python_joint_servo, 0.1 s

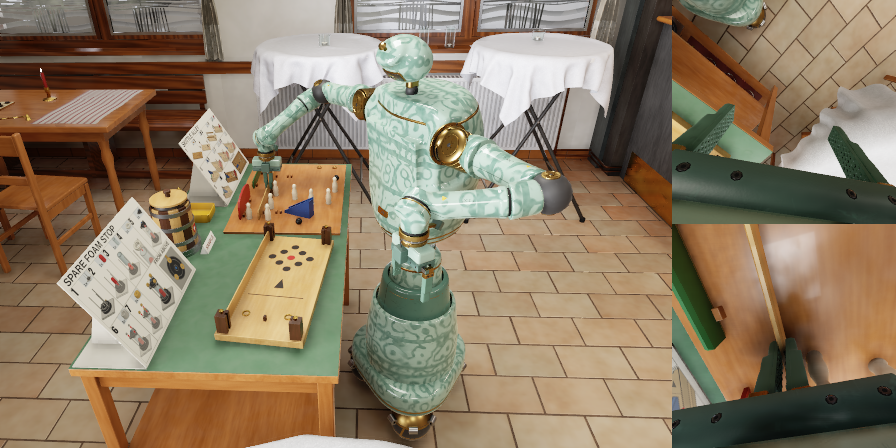R joints 12 87 -35 91 105 -70 -37, 342 -567 39, 1 0 -100, -87 50 -1, 6. L joints 36 94 -34 125 121 -101 65, 336 422 199, 0 0 -100, 0 100 0, 110. Torso joints 341. Base. Camera 933 1218 942, -39 -77 -51, -89 46 -2
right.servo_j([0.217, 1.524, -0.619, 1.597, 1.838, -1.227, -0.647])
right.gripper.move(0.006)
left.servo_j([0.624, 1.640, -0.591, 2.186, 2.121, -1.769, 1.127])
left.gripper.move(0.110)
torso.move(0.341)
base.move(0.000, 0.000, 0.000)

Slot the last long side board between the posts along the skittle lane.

right.servo_j([0.429, 1.535, -0.843, 1.596, 1.848, -1.213, -0.652])
right.gripper.move(0.000)
left.servo_j([0.626, 1.642, -0.589, 2.188, 2.125, -1.771, 1.129])
torso.move(0.340)
